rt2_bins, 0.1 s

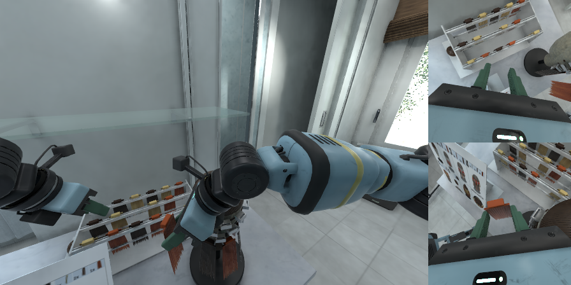R 440 60 313, 14 61 -78, 97 -24 -1, 45. L 504 264 322, 52 -13 -85, -23 -97 0, 39. Base. Camera 213 -7 595, 94 -7 -34, -7 -100 0

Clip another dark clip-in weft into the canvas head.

0 128 128 125 129 127 116 177 135 139 119 127 128 143 165 128 128 128
